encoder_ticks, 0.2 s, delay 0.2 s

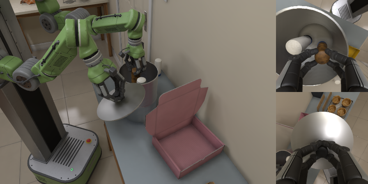R joints -3 0 71 67 122 146 -121, 591 -169 365, 42 3 -91, -37 -91 -20, 0, tips 20 -5 144, 18 6 145, -18 5 145, -18 -6 145. L joints -8 2 87 18 52 -137 29, 554 131 257, 0 0 -100, -86 51 0, 15, tips 20 14 143, 18 -17 145, -18 -20 146, -18 21 146. Torso joints 801. Base. Camera 832 -648 881, -24 69 -68, 95 32 -1
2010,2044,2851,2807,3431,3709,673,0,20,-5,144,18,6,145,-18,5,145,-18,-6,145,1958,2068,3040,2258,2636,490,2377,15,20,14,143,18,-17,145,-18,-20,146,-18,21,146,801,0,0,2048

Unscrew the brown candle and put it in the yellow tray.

2009,2042,2852,2808,3429,3710,673,0,19,16,131,18,-27,122,-18,-28,122,-18,29,121,1962,2073,3040,2253,2637,490,2944,1,18,-10,130,19,26,115,-17,27,113,-17,-27,113,801,0,0,2048
